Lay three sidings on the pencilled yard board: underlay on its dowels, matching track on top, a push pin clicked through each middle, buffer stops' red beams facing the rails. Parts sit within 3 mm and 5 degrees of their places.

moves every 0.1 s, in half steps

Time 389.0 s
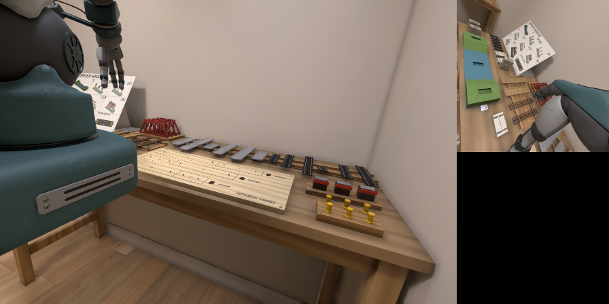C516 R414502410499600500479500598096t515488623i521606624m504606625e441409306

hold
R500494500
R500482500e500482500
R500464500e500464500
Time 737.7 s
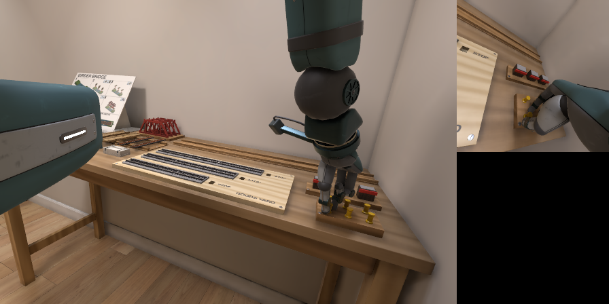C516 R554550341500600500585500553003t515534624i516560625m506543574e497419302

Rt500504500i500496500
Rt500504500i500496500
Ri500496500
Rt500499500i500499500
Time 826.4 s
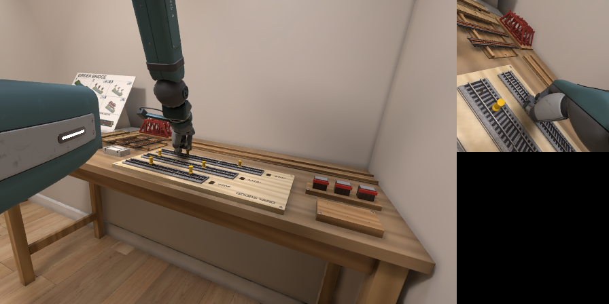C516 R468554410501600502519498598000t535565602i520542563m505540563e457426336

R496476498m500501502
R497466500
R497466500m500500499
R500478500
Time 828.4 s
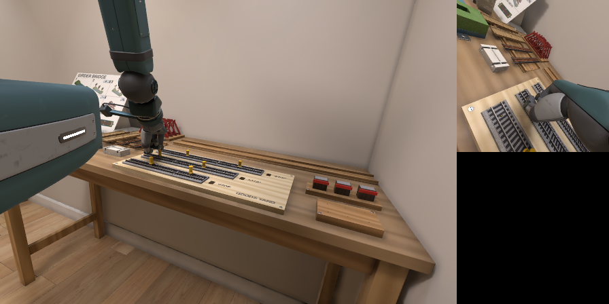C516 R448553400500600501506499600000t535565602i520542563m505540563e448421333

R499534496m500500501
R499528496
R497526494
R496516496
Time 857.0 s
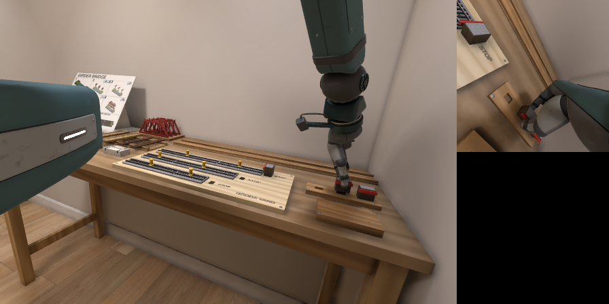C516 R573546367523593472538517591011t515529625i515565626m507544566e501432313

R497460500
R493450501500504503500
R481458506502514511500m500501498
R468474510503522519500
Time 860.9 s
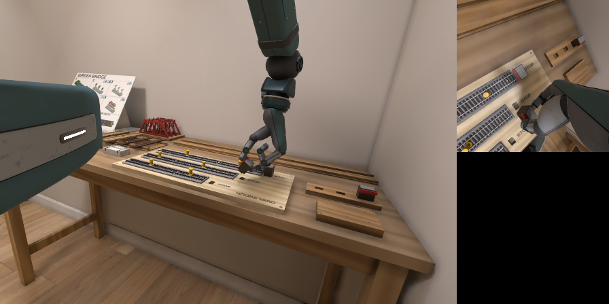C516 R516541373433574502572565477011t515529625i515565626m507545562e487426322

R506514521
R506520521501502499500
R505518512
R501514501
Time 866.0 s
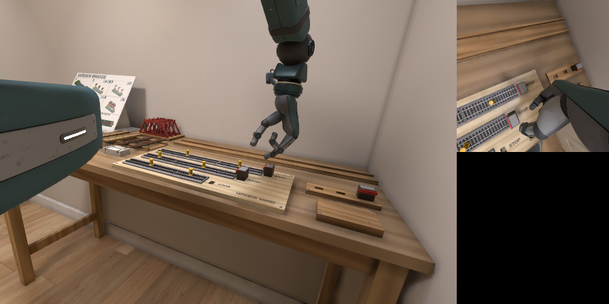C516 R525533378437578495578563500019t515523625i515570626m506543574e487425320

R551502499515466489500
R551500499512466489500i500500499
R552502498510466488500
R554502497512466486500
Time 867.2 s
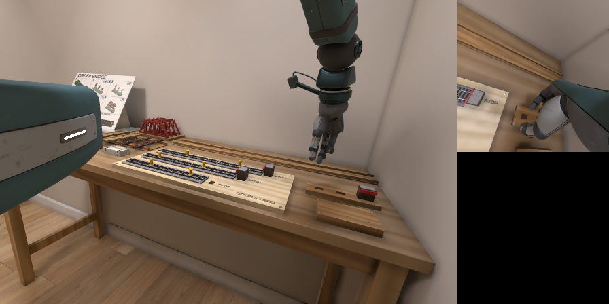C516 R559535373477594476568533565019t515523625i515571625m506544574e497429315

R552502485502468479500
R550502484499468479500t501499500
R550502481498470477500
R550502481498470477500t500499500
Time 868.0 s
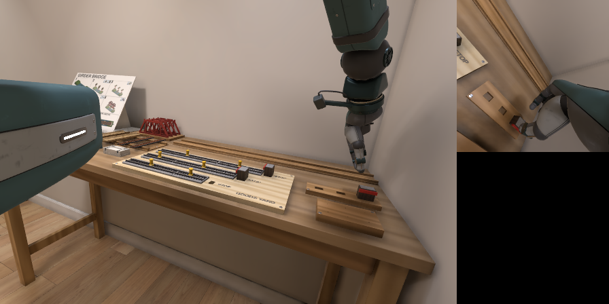C516 R581536366519594471543518588020t515522625i515571625m506544574e502431311

R530502483496484484500
R522502488498488489500
hold
R504500496
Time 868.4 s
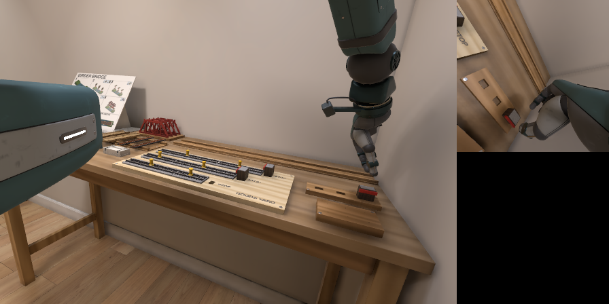C516 R585536364527592471538517591021t515522625i516572625m506544574e503431310

R501500499500500500500
hold
hold
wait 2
R496520493
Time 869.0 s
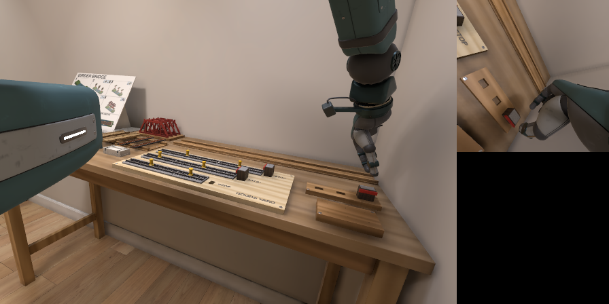C516 R585536364527592471538517591021t515522625i516572625m506544574e503431310

R493542487499500499500
R495548488
R497538494
R500528497
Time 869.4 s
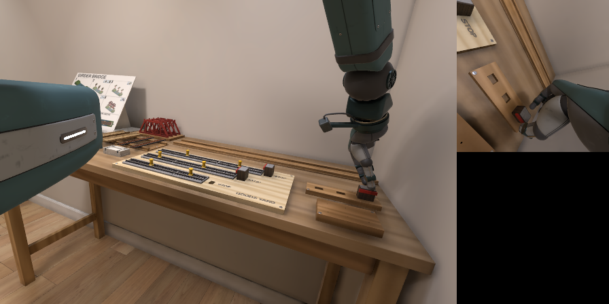C516 R584545362528591471538517591021t515522625i516572625m506544574e505435311

R500518500
R500512500
R500508500
R500504500
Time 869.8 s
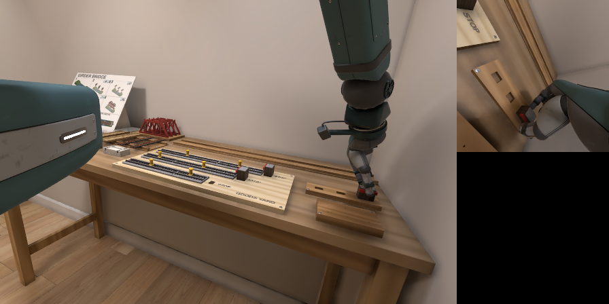C516 R584548362528591471538517591021t515522625i516572625m506544574e506437311

hold
Rt500506500i500496500
hold
Rt500506500
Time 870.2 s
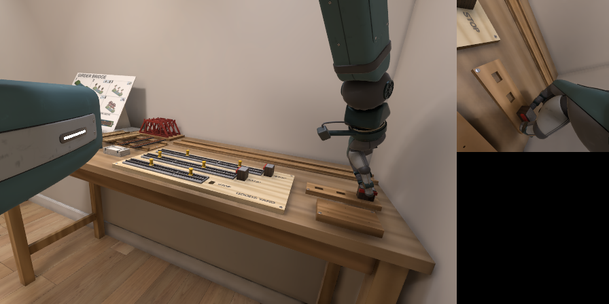C516 R584548362528591471538517591016t515526625i516569625m506544574e506437311

Rt500505500i499496500
Rt500505500i499496500
Rt500502500i500496500
Rt500503499
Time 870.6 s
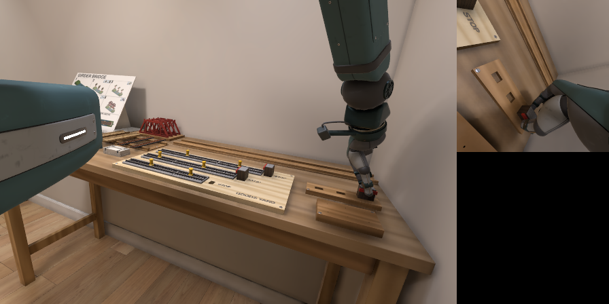C516 R584548362528591471538517591011t515529625i515567626m506544574e506437311

Rt500507498i501494498m500500498
Rt501508497i501493498m500500497
Rt501509498i501491498m500500497
Rm500500497
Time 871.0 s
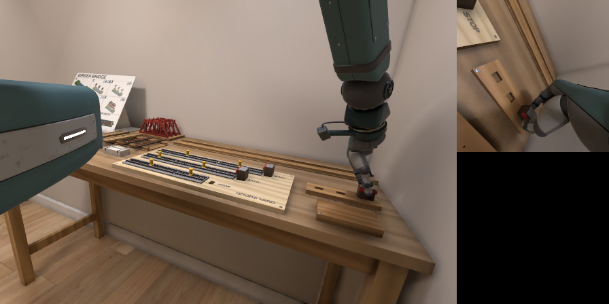C516 R584548362528591471538517591010t515530624i515567625m506544571e506437311

Rm500500497
Rm500500497
hold
R500496500m500500497
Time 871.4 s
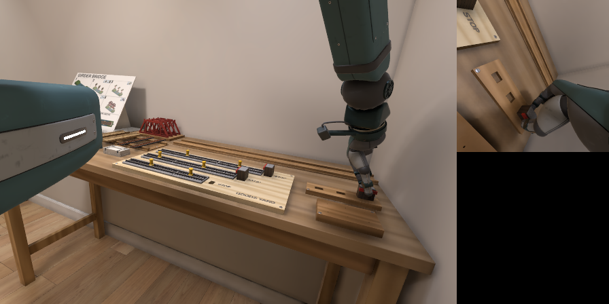C516 R584548362528591471538517591010t515530625i515566626m506544568e506437311

R500490500
R500482500
R499474499m500500497
R497460500
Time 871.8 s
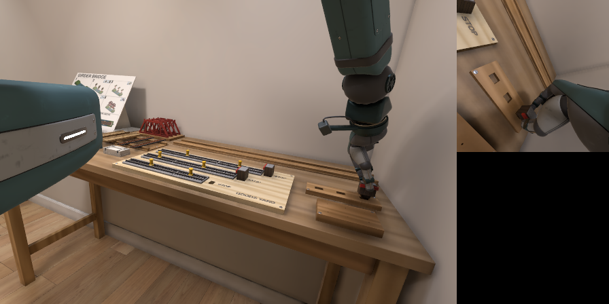C516 R584544362528591471538517591010t515530625i515566626m506544565e505435311

R491452502501504504500
R470460512504512513500m500501499
R448474518505520520500
R434488520506526524500
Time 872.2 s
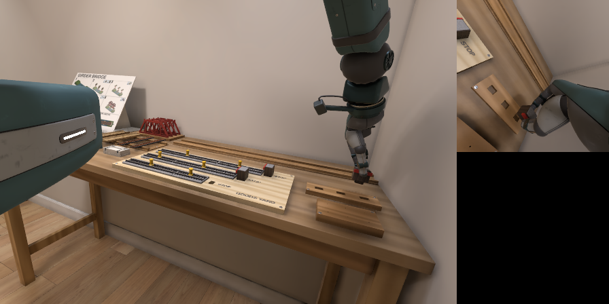C516 R578537364519594471544519588010t515530625i515566626m506545563e501429310

R431494520505528526500
R431498517505528526500
R433498516503530524500
R431500514500530524500
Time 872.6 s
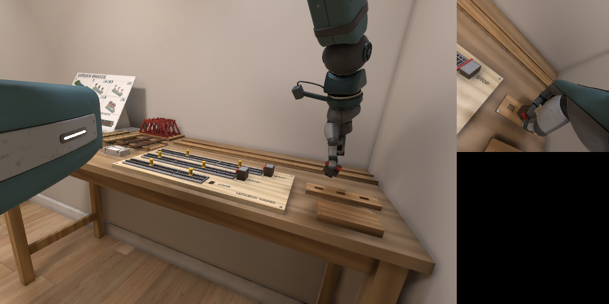C516 R563536367496596473557524578010t515530625i515566626m506545563e497425312

R433500513500530524500
R433500510499530523500
R433500507498532521500
R432498506495532521500
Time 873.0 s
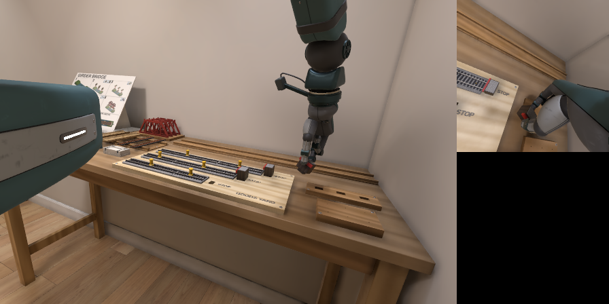C516 R548536369475594476568535564010t515530625i515566626m506545563e493423313

R432498503495532521500
R433500502494532520500
R434500499492532518500
R435500497491532517500
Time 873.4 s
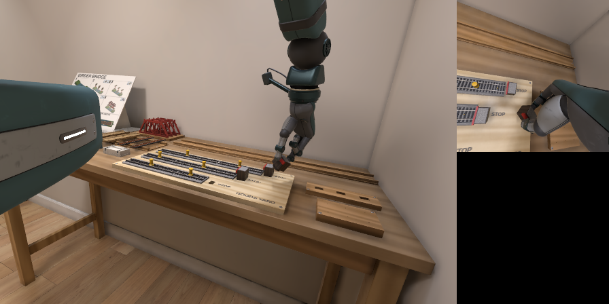C516 R534536370457588480575547546010t515530625i515566626m506545563e489420315

R435500495491534517500
R435502492489534515500
R437500490488532514500
R435500489487532512500
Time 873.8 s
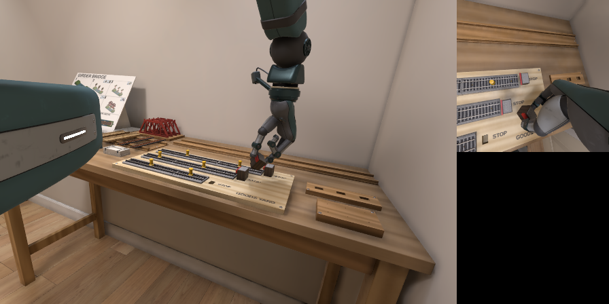C516 R520536369444582486578558523010t515530625i515566626m506545563e484418315

R435500486485534511500
R438498483485534511500
R438498483484532509500
R440500482483532508500
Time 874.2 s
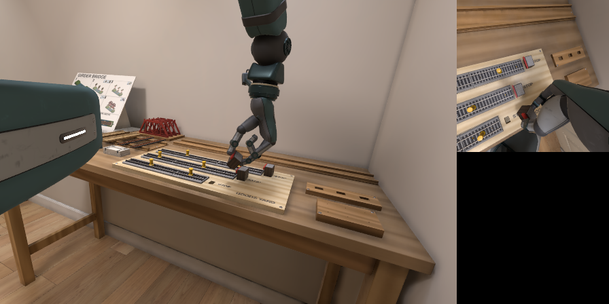C516 R506535366436576492576565498010t515530625i515566626m506545563e480415316

R443502482481530506500
R457512483486524505500
R471522486491516502500
R488526492496508501500
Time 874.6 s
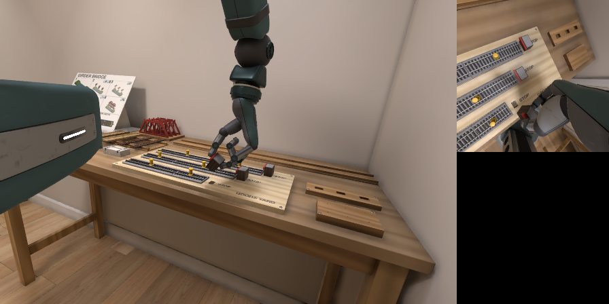C516 R497538363432573497572566479010t515530625i515566626m506545563e477415317

R496524498
R500514500
hold
hold
hold
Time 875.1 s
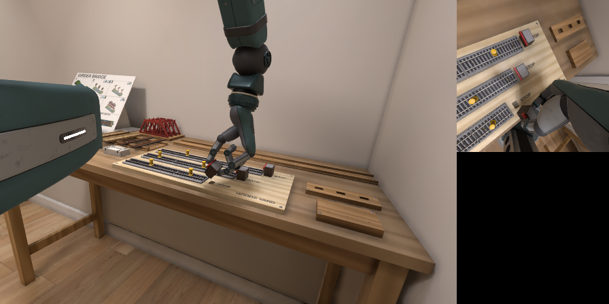C516 R496541363432573497572566477010t515530625i515566626m506545563e478416319

hold
hold
R500500500
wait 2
R505506512
R509514522501500499500
R509518522
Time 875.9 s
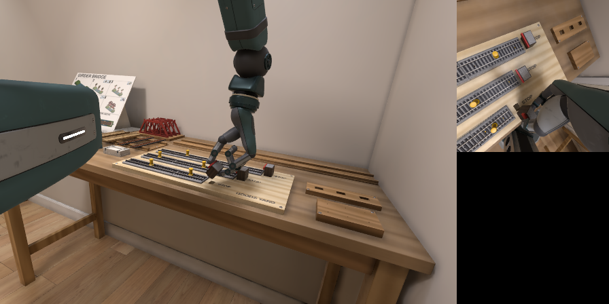C516 R497542365432573497572566477010t515530625i515566626m506545563e479418320

R504518513
R501514504
R500512500
R501510499
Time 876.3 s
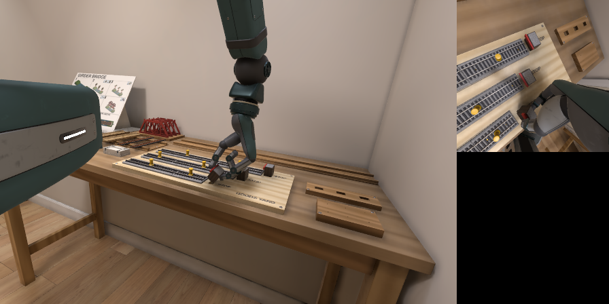C516 R498546366432574497572565478010t515530625i515566626m506545563e480421322

R501508499
hold
R500502497
R502502496
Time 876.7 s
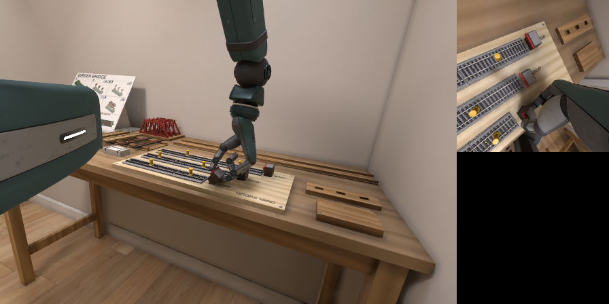C516 R498547366432574497572565478010t515530625i515566626m506545563e480421323

R503500497
hold
Rt500506498i501493498
Rt500502500i500498500
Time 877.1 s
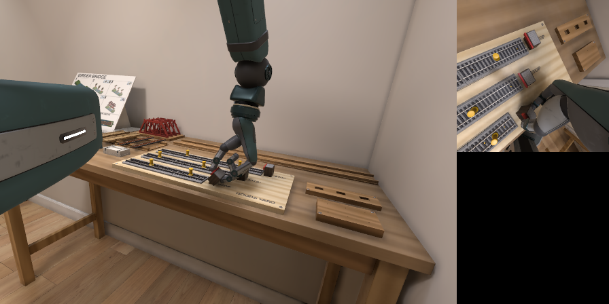C516 R498547366432574497572565478010t515530625i515566626m506545563e480421322

Rt500499500i500501500
Rt500497500i500504500
Rt500495500i500505500
Rt500494500i500505500m500499505
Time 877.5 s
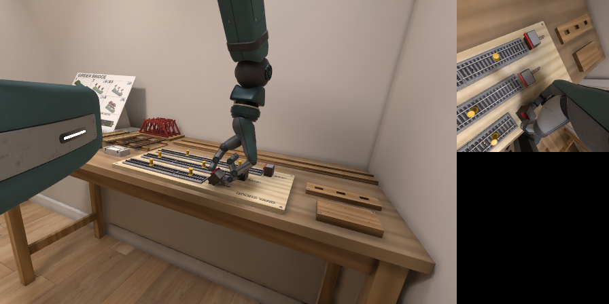C516 R498547366432574497572565478015t515527625i515569626m506545563e480421322

Rt500496500i500501500m500498507
Rm500498508
Rm500500506
Rm500500502
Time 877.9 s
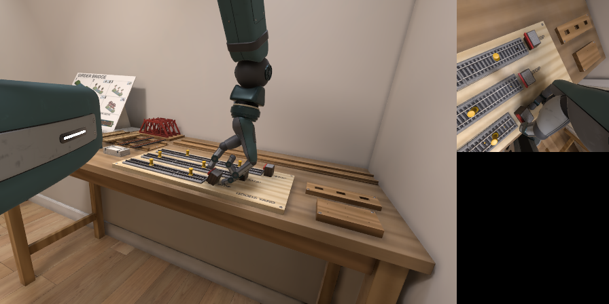C516 R498547366432574497572565478018t515523625i515571626m506543571e480421323

Rm500500502
Rm500501502
Rm500501502
hold
R499494501
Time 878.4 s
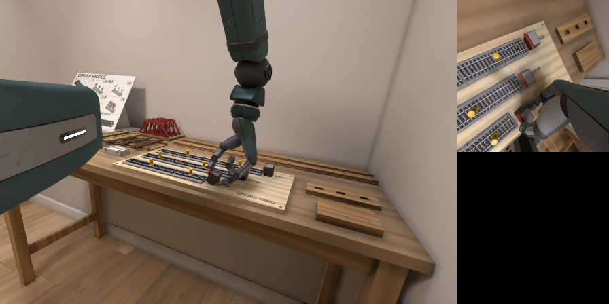C516 R498547366432574497572565478019t515523625i515571626m506544574e480421323

R496490504
R494488505500498500500
R493490504
R493492504500498500500
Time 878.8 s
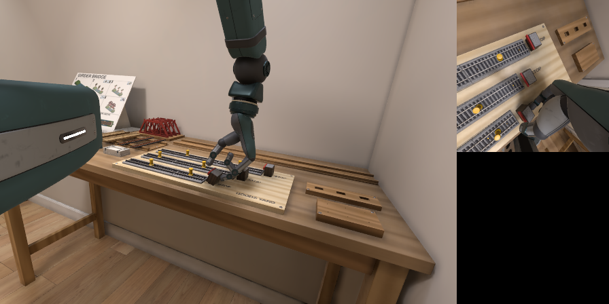C516 R497545367432574497572565478019t515523625i515571626m506544574e479420322

R494494503500498500500
R494496503
R494496503500498500500
R496498501
